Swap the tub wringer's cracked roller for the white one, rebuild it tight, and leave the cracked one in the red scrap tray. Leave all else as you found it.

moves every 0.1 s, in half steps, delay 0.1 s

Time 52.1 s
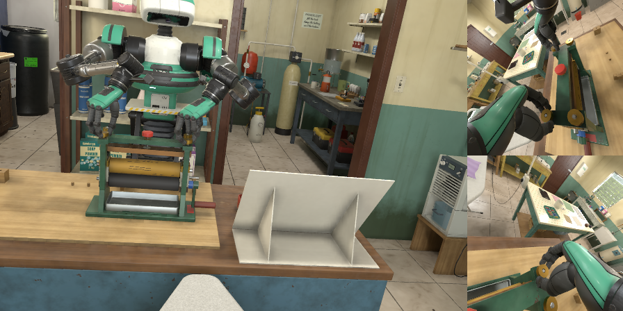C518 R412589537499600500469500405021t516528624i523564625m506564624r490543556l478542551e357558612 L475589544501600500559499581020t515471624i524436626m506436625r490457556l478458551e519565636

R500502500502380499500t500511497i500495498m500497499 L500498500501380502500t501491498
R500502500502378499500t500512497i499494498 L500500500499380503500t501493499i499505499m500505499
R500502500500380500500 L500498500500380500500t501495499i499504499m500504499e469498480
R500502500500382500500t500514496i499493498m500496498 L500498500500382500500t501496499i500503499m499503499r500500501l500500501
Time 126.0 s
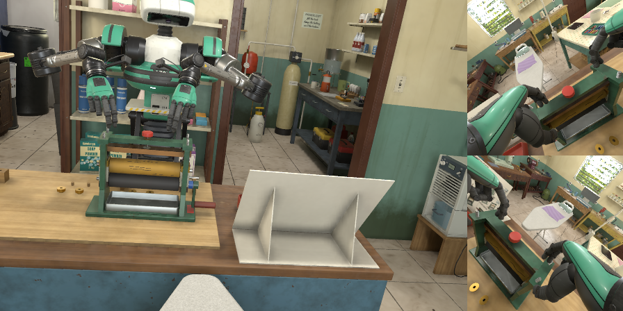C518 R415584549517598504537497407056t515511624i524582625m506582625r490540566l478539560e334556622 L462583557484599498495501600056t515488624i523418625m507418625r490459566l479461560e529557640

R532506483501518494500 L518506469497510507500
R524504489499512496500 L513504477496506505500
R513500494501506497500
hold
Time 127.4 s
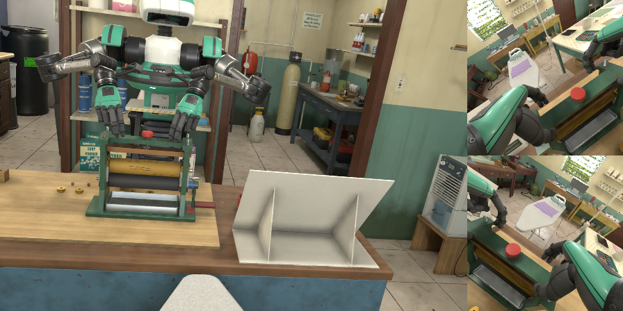C518 R422591546521598503525497403046t515518624i524579625m506580625r490540565l478539559e339560620 L465591550480598497501503600048t515483624i523420625m507419625r490459565l478461559e529561641

R498524501r500500501l500500501 L498524501t500504500r500500501
R498514501 L500512500
Rt500499500
hold
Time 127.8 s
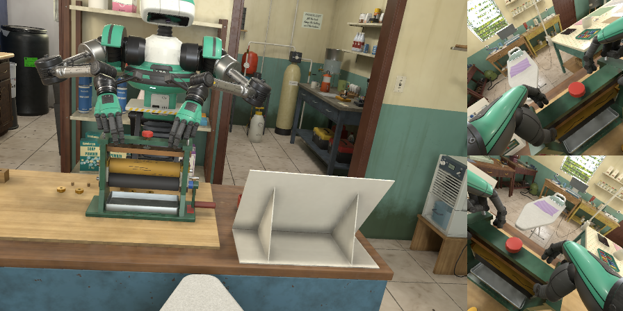C518 R421595546521598502525497403052t515513624i524580625m506580625r490540566l478539560e339561620 L465594550480598497501504600052t515487624i523420625m507420625r490459566l479461560e529562641

R499504498t500503500i500497500m500497500 Lt500497500i500503501m500502501
Rt500509500i500491500m500492500 Lt500491500i500508501m500508501
Rt500512500i500488500m500488500 Lt500488500i500512500m500512500
Rt500511500i500488500m500488500 Lt500489500i500512500m500512500
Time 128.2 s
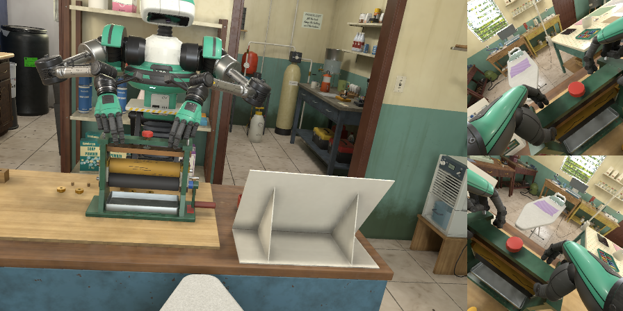C518 R422595546521598502525497403036t515521624i524572625m506573625r490540566l478539560e339561620 L465594550480598497501504600037t515479625i523428626m507428626r490460566l479461560e529562641

Rt500501500i499500500m500500499 L500506500t500497499i500503499m500502499
Rt501515496i499493498m500496497r500500498l501501498 Lt501483495i499508497m499505497r500500498l500500498
Rt503529490i498486496m500489495r500500497 Lt503469489i498515495m499512494r500500497l500500497
Rt504536486i498482495m499485495l501500497 Lt504463485i498519494m499515493
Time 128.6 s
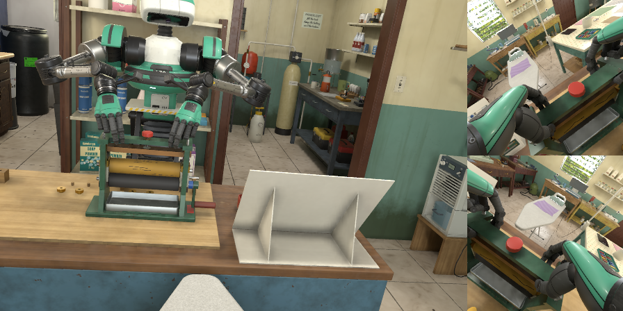C518 R422595546521598502525497403032t515523624i524571625m506569624r490540565l479539559e339561620 L465594550480598497501504600032t515477624i523429625m506431625r490460565l479461559e528562641

R499500498t503534487m499486495r500500497l501500497 L502502499t504465486r500500497l501500497
R498490497t503536486i498478494m499482494r500500497 L502492499t504464486i498521494m500517494r500500497
R498478497r500500497l500500498 L502478499l501499498
R499456498t503536485r500501497l500500498 L502458499r500499497l500500498
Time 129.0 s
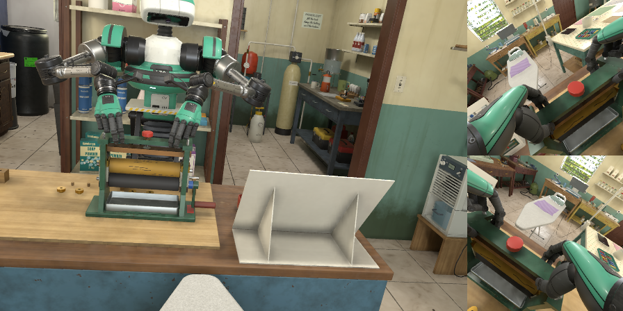C518 R421594546521598503525498403030t515524624i524570626m506568625r490540561l479540555e339561620 L465594550480598498501503600030t516476624i523429625m507432625r490460561l479461555e529562641

R499436503l500500498 L501438502
R500420517i498481494m500485494r500501497l500501498 L501422516t503463485r500499497l500500498
R502422535t503535486m500486494l500501498e487468499 L502420535
R503444568t502533487i498482494r500501498 L504440570e538476528
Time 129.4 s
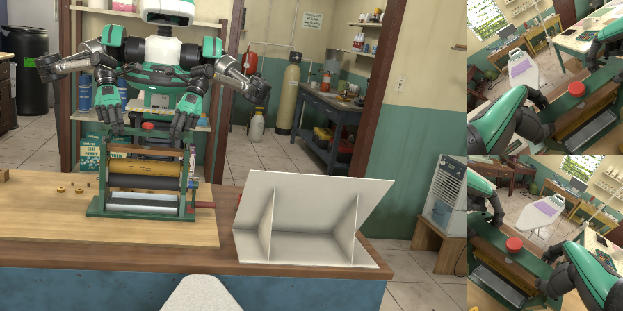C518 R421582548521598503524497403030t515524624i524570626m506568625r490541557l478540552e338556619 L465582552480598497501503600030t516476624i523430625m507432625r490459558l479461553e530558641

R504468599t502532488l500501499 L505468600r500499498l500499499
R503486619i498482495m499486495r500501499 L506488619
R502494621r500502499 L505494622
R505510618 L506508616r500499499l500499499
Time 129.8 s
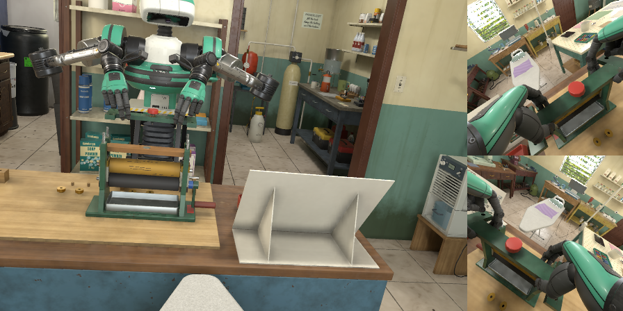C518 R422579566521598502524497403030t515524624i524570626m506568625r490542556l478541551e330556624 L466579570479598497501504600030t516476624i523430625m507432625r490458556l478460552e540556652

R505528608 L508528608
R507560582e478520525 L510560583
R508588555e484528523 L510586554
R509606528e495540521 L511606527
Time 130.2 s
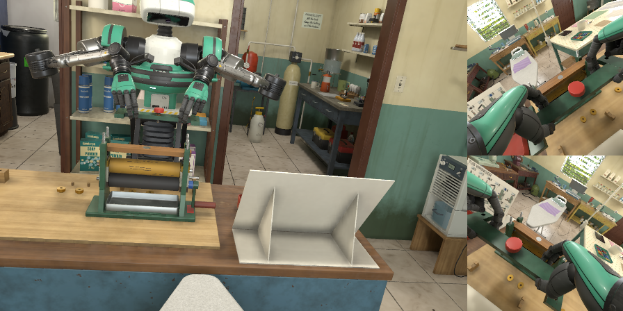C518 R423588585520598502524497403030t515524624i524570626m506568625r490543556l478541551e326560629 L467588589479598497501504600030t516476624i523430625m507432625r490457556l478459551e547558664

R507612510e501544519 L509610510
R508612502t502531489i498483495e504542517 L509610503
R506610501e506540516 L508606502
R507602503e507538514 L507600503
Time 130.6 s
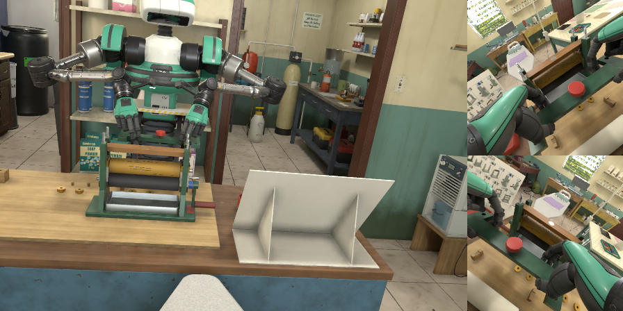C518 R425613587520598503524498403030t516524624i524570626m506568625r490543556l478541551e326568633 L469613591480598498501503600030t516476624i523430625m507432625r490457556l478459551e547564670

R505594504e509536513 L505592504
R504582502e509530510 L504582502
R501576502e509528510 L503572501
R501566502e509524510 L501564502t502464485l500499500
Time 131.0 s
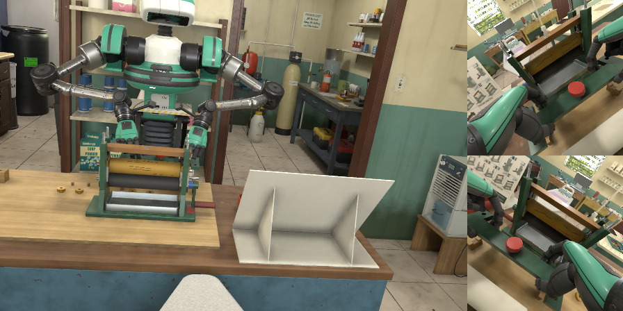C518 R426631587520598503524498403030t515524624i524570626m506568625r490543556l478541551e328575635 L470631592480598498501503600030t516476624i523430625m507432625r490457556l478459551e546570671

R501556502e508520509 L501554502
R498546501e507516507 L501546502
R498540501e506516506 L500538500
R500528500e505512504 L501528502
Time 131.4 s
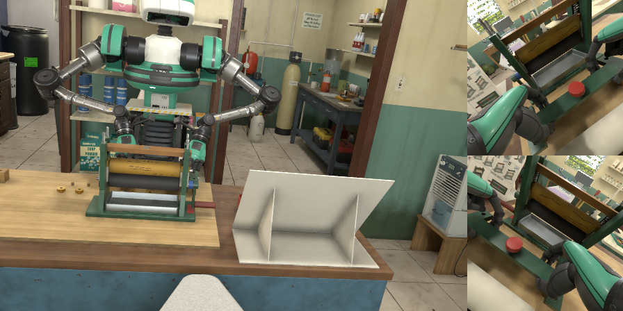C518 R426641587520598503524498403030t516524624i524570626m506568625r490543556l478541551e330579636 L470641592480598498501503600030t515476624i523430625m507432625r490457556l478458551e544574671

R501524502t500524493i498487496m500490496e504508502 L500522500t501472490i499516496m499512495
R499516503t500508498i499495499m500496499 L499514503t500490498i500505499m500504499
R499508503t500499500i500501500m500501500 L499508503t500501500i500499500m500499500
Ri501502500 Lt500501500
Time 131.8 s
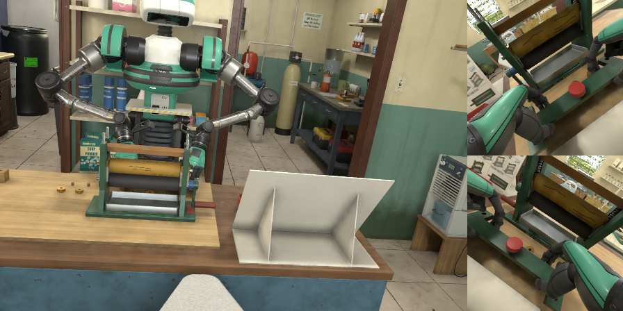C518 R426645587521598502524497403032t515523624i524571626m506569625r490543556l478541551e331580637 L470645592480598497501503600032t515477624i524429625m507431625r490457556l478458551e543575671

R499504503t500499500i501502500m500502500 Lt500501500i499498500m500499500
Rt500498500i500502500m500502500 Lt500502500i500498500m500498500
R500502500t500494500i500505500m500505500r500499501l500499501 Lt500506500i500495500m500495500r500501502l500501501
Rt500490500i499510500m500511500r500499502l500499504 Lt500510500i500490500m500488500l501503503
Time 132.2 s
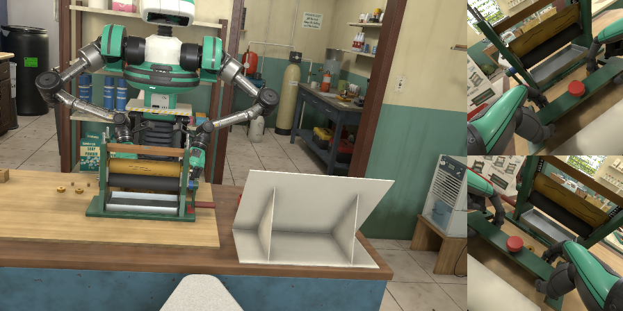C518 R426645588521598502524497403037t515521624i524574626m506572625r490543556l478541551e331580637 L470645592480598497501503600037t515479624i523426626m507428625r490457556l478458551e543576671

Ri499508500m500509500r500498506l500499503 Li500492500m499491500r500502506l501503504
R500490500t500498500i500501500m500503500r500499504l501499506 L500492500t500502500i500498500m499497500r500501504l501501505
R500472500t500496500i500503500m500504500r500499507l501499504 L500474500t500504500i501496500m500496500
R500448500i500502500l501499504 L502454499i500498500r500500502l501501503
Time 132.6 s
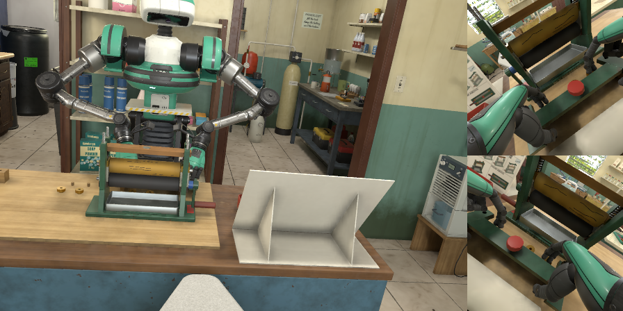C518 R426644588521598502524497403053t515513624i524582626m506581625r490541561l478540557e330580637 L470644592480598497501503600053t515487624i523418626m506419625r490459561l478461556e543575672

R500428500r500499503 L502436499i500498500m500497500l500500502e514468495
R499412498t500497500i500503500m500503500r500500501 L502420499t500503500i500498500m500497500r500500502l500500502
R499398496499500503500t500492500i500508500m500508500 L507408500t500508500i500492500m500492500r500500502
R500392493499504506500t500489500i500511500m500511500e501462473 L514404500502498499500t500511500i500489500m500489500r500500502
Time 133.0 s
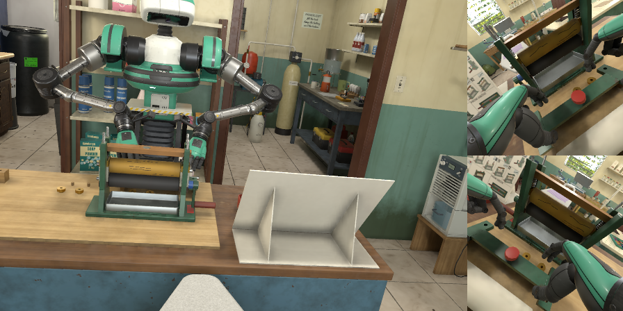C518 R426627587520598502524497403066t515507625i524588626m506587625r491540566l479539559e328574635 L470629592480598497501503600066t515493624i524413626m507412625r490459564l478461559e546568671

R503388491501508512500e515460461 L523400499503496493500t500509500r500500502
R505388487500510514500 L531402499504492488500
R506386484500510517500 L537402497503492486500
R507390478501512519500 L541406496503492486500l500500501
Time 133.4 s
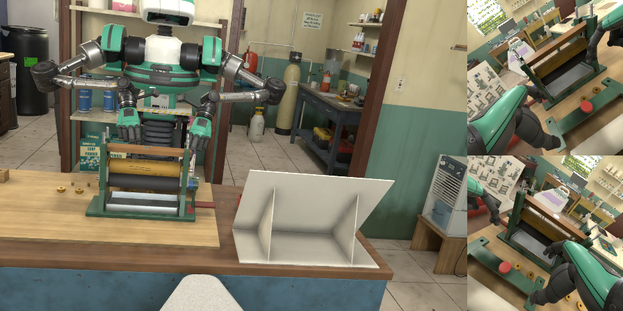C518 R426608585513599501519498402082t515498624i524595626m506595625r491540566l479539560e332567627 L475611592485599497497502600083t515502624i523404626m507404625r490459566l478461559e549560671

R512394468500514522500 L544406497503492486500
R521410449501512519500t500495500i500505500m500506500e567454445 L543408495503490486500
R533436427t500490498i500508499m500511500e566460455 L540408488503490486500
R540466413i500508498e560474467 L536416475504492488500t500505500i500495500m500495500
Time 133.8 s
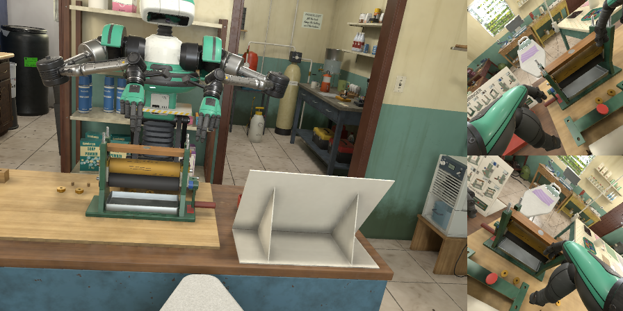C518 R429588577501600500512500401090t515494624i524599626m506599625r491540566l479539560e345558617 L484593591494600498491502600083t515502624i523404626m507404625r490459566l478461560e550554670

R542490412t500495499i500505499e558486475 L532428462503494491500t500510499i500492500m500489500
R538504417498500501500 L525446452503496493500i500492499
R535508426 L519458446
R531508435 L511470449
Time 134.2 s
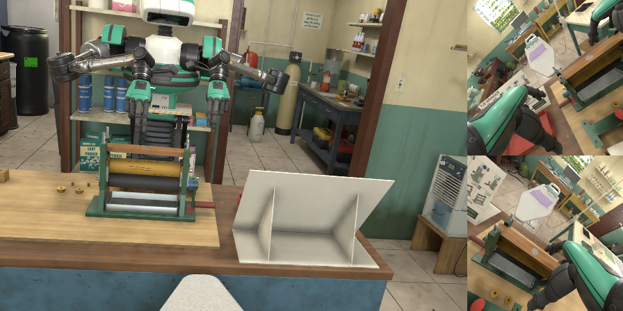C518 R437586560499600501512501401096t515487623i524606624m506606625r491540566l479539560e356556612 L490580583500600500487500599096t515512623i524396625m507394625r490459566l478461560e548552663

R526506446 L508480454
R521506457 L505486461i500499500e488494475
R516506467 L505492468
R510504479 L503494479
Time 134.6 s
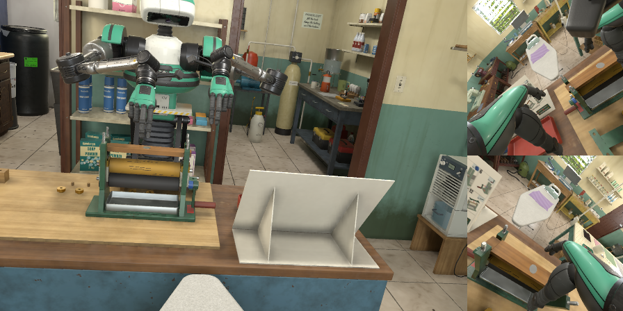C518 R442588550499600501512501401096t515488623i524606624m506606625r491540566l479539560e364555611 L492576574500600500487500599096t515512623i524394624m507393625r490459566l478461560e545551658

R505500489 L500496490
hold
hold
hold
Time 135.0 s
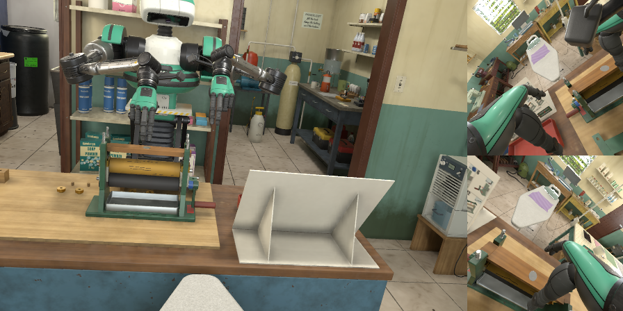C518 R443588548500600500512500401096t515488623i524606624m506606625r491540566l479539560e365555611 L492575572500600500487500599096t515512623i524395625m507393625r490459566l478461560e545551657

hold
Lr500501501
Li499499500m499500500r500504510l500500502
Li498499500m498500500r499495535l501501522
Lm498500500r497461552l498480544
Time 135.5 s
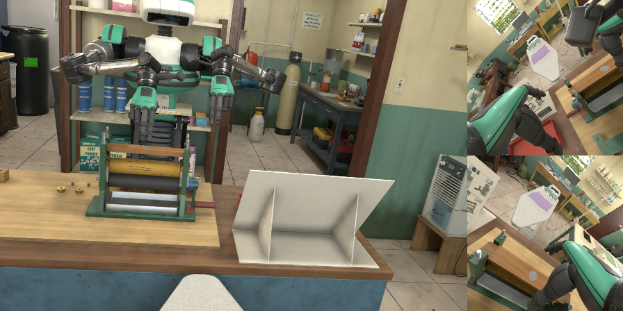C518 R443588548500600500512500401096t515488623i524606624m506606625r491540566l479539560e365555611 L492575572500600500487500599096t515512623i523395624m506393625r490463573l479462562e545551657

Lr498434541l492445541
Lm499500500r498443517l492440518
Lr499474501l496462498
Lr500490498l501485495
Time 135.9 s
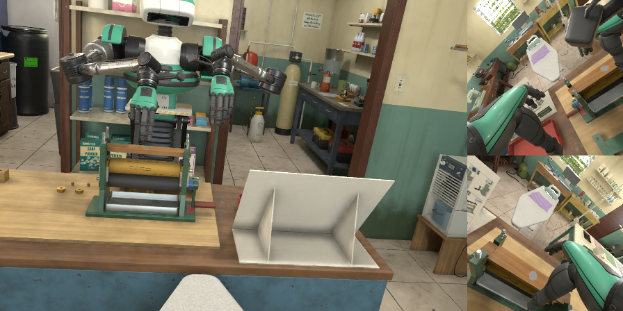C518 R443588548500600500512500401096t515488623i524606624m506606625r491540566l479539560e365555611 L492575572500600500487500599096t515512623i522396625m504393625r488399623l472407607e545551657

Ll501494497
Rr500500501 Ll500496498
Ri499500500r500496510l500500502 Ll499497498
Ri498500500m499500500r498509538l501500523
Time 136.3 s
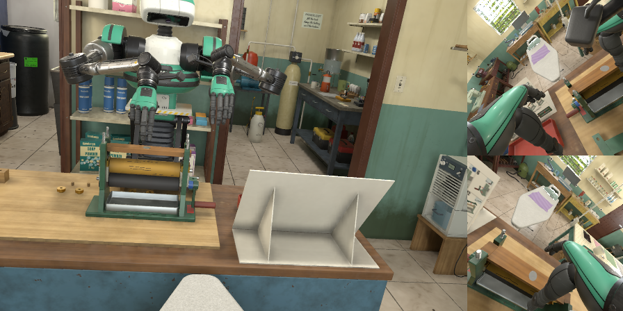C518 R443588548500600500512500401096t515488623i524606624m506606625r491539569l479539560e365555611 L492575572500600500487500599096t515512623i522396625m504393625r488393622l472397603e545551657

Ri497500500m498500500r496544553l497520545
Ri498500500r497562541l491554541 Ll500499500
Rr499553515l492558519
Rl497542497
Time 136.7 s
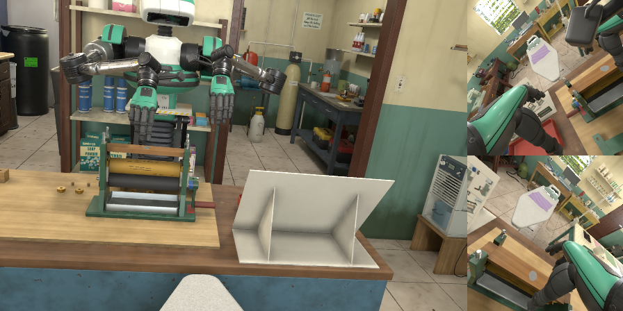C518 R443588548500600500512500401096t515488623i521606624m504606625r487596624l472586609e365555611 L492575572500600500487500599096t515512623i522396625m504393625r488393621l471395602e545551657

Rr500511498l501517493
R500500500t500502501i500498501m500498500r500501499l501491503
R500512500t500507501i500493501m500492500r500493499l500489505
R500526500t500512501i500489501m500488500r500489500l500489503
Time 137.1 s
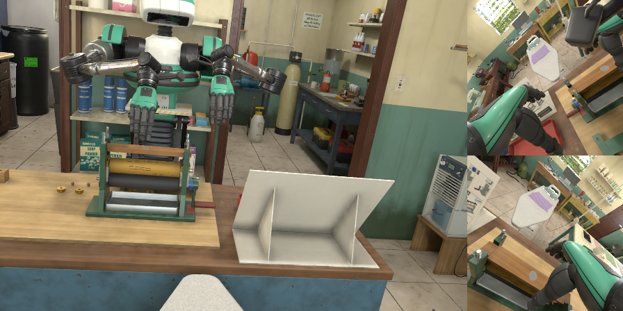C518 R443589548500600500512500401096t515490624i521602625m504603625r487602622l473589609e365556611 L492575572500600500487500599096t515512623i522396625m504393625r488393622l472395602e545551657

R500534500t500513501i500487500m500488500r500488500l500497500
R500534500i500489500m500488500r500488500l500497499
R501534502i500488500m500488500r500488500l499495499
R499534503t500503498i500488500m500488500r500488500
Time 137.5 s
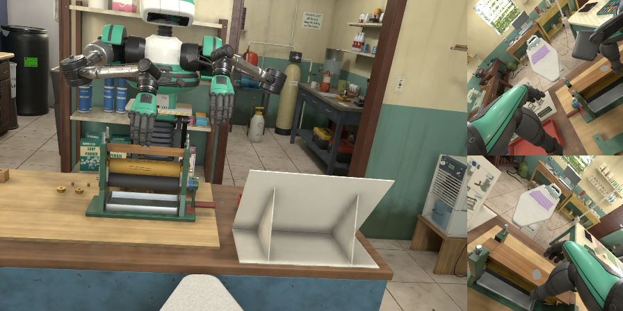C518 R443596548500600500511500401068t515503625i521586625m504587625r487586622l473581610e365559611 L492575572500600500487500599096t515512623i522396625m504393625r488393621l472395602e545551657

R501532502t500509499i500489500m500489500r500494500l499499499e495506503
R500528500t500511500i500495500m500495500r500495500l500498499
R500518500t500511500i500497500m500496500r500496500
Ri500495500m500497500l500499500
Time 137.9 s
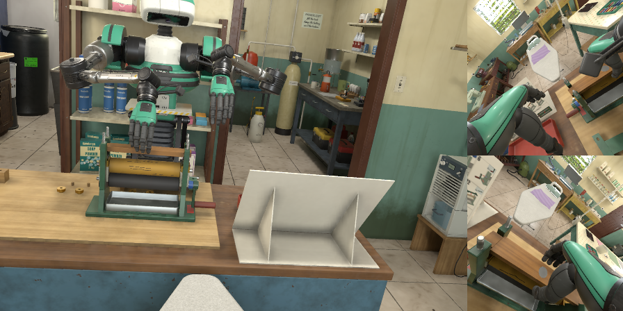C518 R443601548500600500512500401049t515513624i521577625m504577625r487578622l472578609e364560612 L492575572500600500487500599096t515512623i522396625m504393625r488393621l472395602e545551657

Rt499500500i500499500m500499500
Rt500503500i500498500m500498500r500497500l500498500
Rt500509500i500495500m500495500r500495500l500494500
Rt500505500r500495500
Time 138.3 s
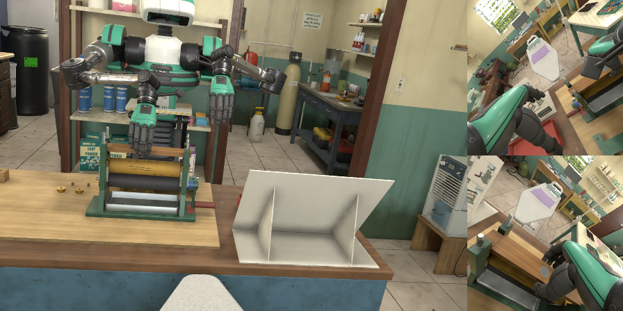C518 R443601548500600500512500401041t515518624i521573625m504574625r487574622l472576609e364560612 L492575572500600500487500599096t515512623i522396625m504393625r488393621l472395602e545551657

Rt500499500i500499500m500495500r500495500l500495500
Rt501511498i500494499m500498499r500498499l500495500
Rt502526493i500488497m500496498r500497499
Rt503537488i500482495m500493497r501496499
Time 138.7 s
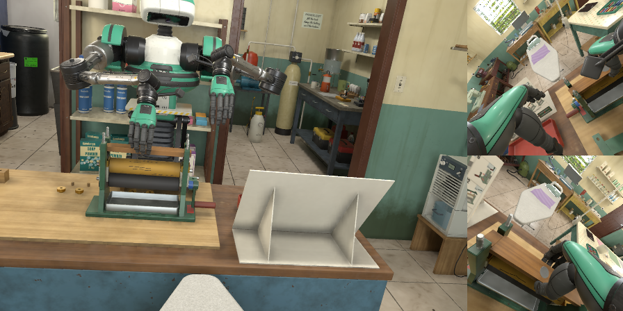C518 R443601548500600500512500401036t515520624i521571626m504571625r487571622l472569609e364560612 L492575572500600500487500599096t515512623i522396625m504393625r488393621l472395602e545551657

R498486501t503535488m500492497
R500470500i499481494m500490497l500499500
R500448500
R500432500r500495499
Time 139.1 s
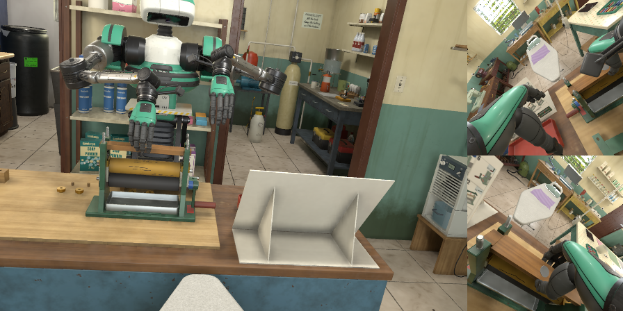C518 R443597548500600500512500401034t515522624i521571626m504571625r488571622l472567609e364559612 L492575572500600500487500599096t515512623i522396625m504393625r488393621l472395602e545551657

R489416498
R473414496t502532489m500491497
R440438490
R409470484e435490510
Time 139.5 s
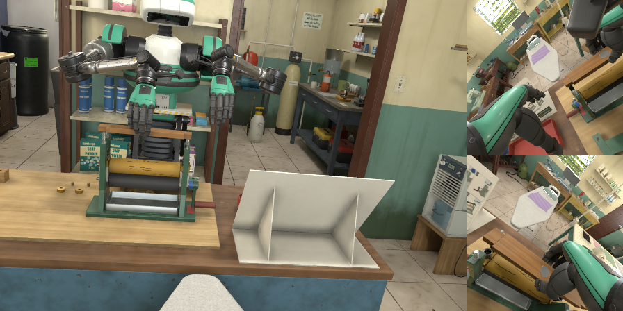C518 R438581547500600500512500401034t516522624i521571625m504571625r487571622l472567609e361553611 L492575572500600500487500599096t515512623i522396625m504393625r488393621l472395602e545551657

R390494480t501531490i500482495e419498519
R387498480e419496523
R389500478m501491498
R389498478t501530490
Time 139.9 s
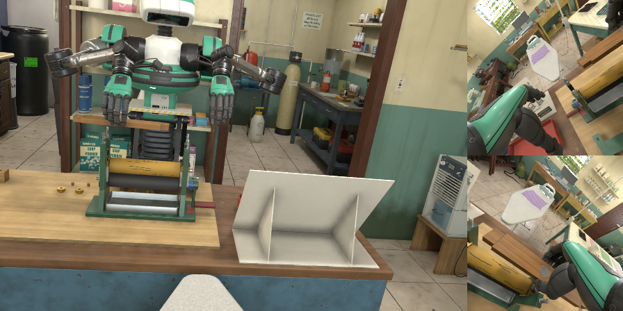C518 R418581544500600500512500401034t516522624i521571626m504571625r487571622l472567609e345553615 L492575572500600500487500599096t515512623i522396625m504393625r488393621l472395602e545551657

R390498480
R390498480t501529491i499483495m500492497
R390500480
R389500478
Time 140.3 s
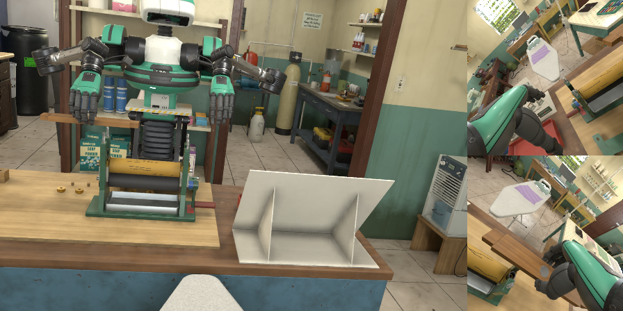C518 R397580539500600500512500401034t516522624i521571625m504571625r487571622l472567609e333553622 L492575572500600500487500599096t515512623i522396625m504393625r488393621l472395602e545551657

R389500478
R390504480e458488531 L497500499t500493502i499502501m500502500r500502500l500502501
R397518480 L486500493t500488502i499507501m500508500r500508500l501506503
R406540482 L468500485t500485501i500511500m500512500r500512500l501508504
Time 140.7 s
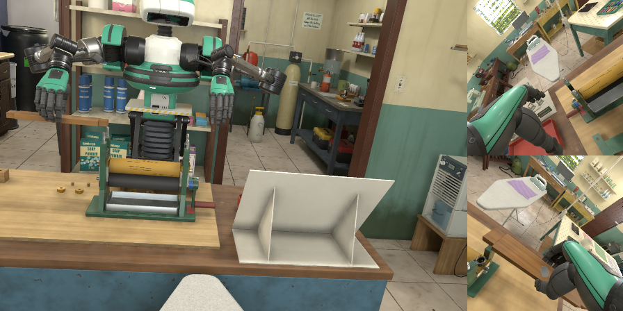C518 R372582535500600500512500401034t516522624i521571625m504571625r487571622l472567609e324552628 L491575572500600500487500599093t515506625i521400626m504397625r488397622l472398604e544551656

R427568484 L447500475t500489500i500511500m500512500r500512500
R449590486 L433502468t500493499i500509499m500512500r500511500l500505502
R472606490t500530490 L421502462t500494500i500503500m500503500l500507503
R483610492 L413504457t500498500m500501500r500501500l500506503
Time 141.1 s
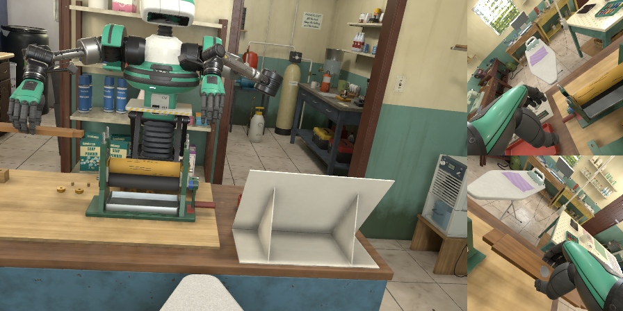C518 R361598532500600500512500401034t516522624i521571625m504571625r487571622l472567609e321557632 L479576566500600500487500599067t515493624i521412625m504411625r488412622l472406607e536553646

R489610495 L408506456t500497500i500502500m500501500r500501500
R489610495 L406512457t500486499i500509500m500505500e425498439
R488608496 L407520459t500501500i500501500m500501500e426498448
R489606495 L413530460i500499500m500501500e427504455
